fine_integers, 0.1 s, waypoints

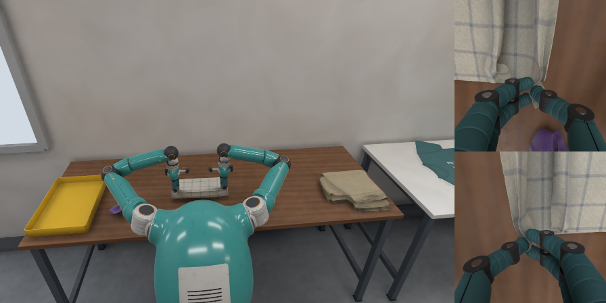R 437 -130 885, 6 -1 -100, 100 -1 6, 0, tips 0 -10 145, 12 2 147, -12 1 146. L 435 130 887, 6 0 -100, -100 0 -6, 0, tips 0 9 145, 12 -4 148, -12 -4 147. Base. Camera -831 -12 1877, 85 -9 -52, -11 -99 0
43695,-13050,88468,21976,21809,587,0,0,-1035,14485,1152,228,14721,-1151,100,14578,43476,13049,88747,-21913,21885,-710,0,0,855,14546,1152,-412,14779,-1151,-432,14721,0,0,0

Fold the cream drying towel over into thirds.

45562,-13055,89129,21924,21744,800,0,0,1509,13005,1152,-1974,13462,-1152,-1687,13541,45366,13103,89348,-21893,21869,-669,0,0,-1821,12992,1152,1872,13500,-1152,1718,13549,-54,0,0
